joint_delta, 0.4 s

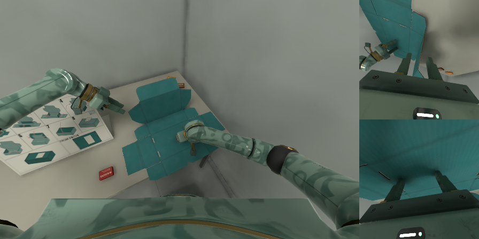R joints 43 21 -74 98 47 -87 77, 442 -28 18, 40 17 -90, -37 93 1, 80. L joints 61 61 -63 92 126 -77 -19, 498 275 183, 12 -58 -81, 88 44 -18, 40. Torso joints 364. Base. Head 0 54. Camera 128 1 611, 58 0 -81, 0 -100 0

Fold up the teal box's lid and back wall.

R485512498504467540498500 L510470505421535464467500 B500500500
